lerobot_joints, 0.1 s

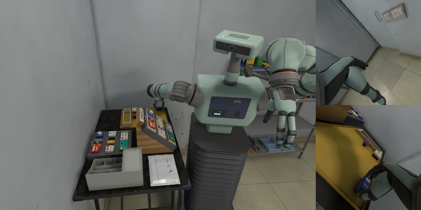R joints -45 49 -117 71 86 129 1, -395 -408 36, 0 0 -100, 25 -97 0, 40, tips 13 12 104, 17 65 105, 3 65 105. L joints 136 39 -83 73 127 -105 97, 533 -7 502, 0 0 -100, -100 0 0, 81, tips 13 10 103, 18 -89 104, 3 -90 105. Torso joints 220. Base. Camera 956 -258 783, -88 -10 -47, -12 99 1
{"right_j1.pos": -45.4, "right_j2.pos": 49.2, "right_j3.pos": -117.1, "right_j4.pos": 71.3, "right_j5.pos": 85.8, "right_j6.pos": 129.2, "right_j7.pos": 0.8, "right_grip.pos": 50, "right_thumb_x.pos": 13.0, "right_thumb_y.pos": 12.1, "right_thumb_z.pos": 104.3, "right_index_x.pos": 17.3, "right_index_y.pos": 64.8, "right_index_z.pos": 104.9, "right_middle_x.pos": 3.1, "right_middle_y.pos": 65.2, "right_middle_z.pos": 104.8, "left_j1.pos": 135.6, "left_j2.pos": 39.3, "left_j3.pos": -82.5, "left_j4.pos": 73.5, "left_j5.pos": 127.4, "left_j6.pos": -105.1, "left_j7.pos": 97.0, "left_grip.pos": 100, "left_thumb_x.pos": 12.7, "left_thumb_y.pos": 10.3, "left_thumb_z.pos": 103.3, "left_index_x.pos": 17.8, "left_index_y.pos": -89.0, "left_index_z.pos": 104.3, "left_middle_x.pos": 3.4, "left_middle_y.pos": -89.5, "left_middle_z.pos": 105.3, "t1.pos": 219.9, "forward.pos": 0.0, "left.pos": 0.0, "turn_left.pos": 0.0}

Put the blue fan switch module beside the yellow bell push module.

{"right_j1.pos": -45.9, "right_j2.pos": 49.8, "right_j3.pos": -116.9, "right_j4.pos": 72.3, "right_j5.pos": 84.4, "right_j6.pos": 130.4, "right_j7.pos": -0.2, "right_grip.pos": 31, "right_thumb_x.pos": 14.8, "right_thumb_y.pos": 33.3, "right_thumb_z.pos": 99.6, "right_index_x.pos": 17.5, "right_index_y.pos": 51.4, "right_index_z.pos": 102.3, "right_middle_x.pos": 3.6, "right_middle_y.pos": 57.3, "right_middle_z.pos": 103.1, "left_j1.pos": 135.6, "left_j2.pos": 39.3, "left_j3.pos": -82.5, "left_j4.pos": 73.5, "left_j5.pos": 127.4, "left_j6.pos": -105.1, "left_j7.pos": 97.0, "left_grip.pos": 100, "left_thumb_x.pos": 12.7, "left_thumb_y.pos": 10.3, "left_thumb_z.pos": 103.3, "left_index_x.pos": 17.8, "left_index_y.pos": -89.0, "left_index_z.pos": 104.3, "left_middle_x.pos": 3.4, "left_middle_y.pos": -89.5, "left_middle_z.pos": 105.3, "t1.pos": 219.9, "forward.pos": 0.1, "left.pos": -0.2, "turn_left.pos": 0.0}
